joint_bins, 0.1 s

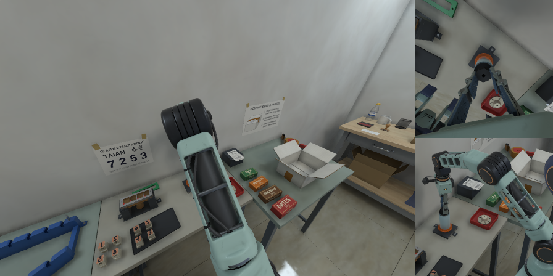R joints -15 39 -26 81 18 64 109, 598 -16 1013, 0 1 -100, 84 -54 0, 32. Torso joints 380. Base. Camera 4 104 1541, 81 -30 -50, -34 -94 0

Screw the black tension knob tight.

122 129 118 130 135 128 169 0 128 128 128 128
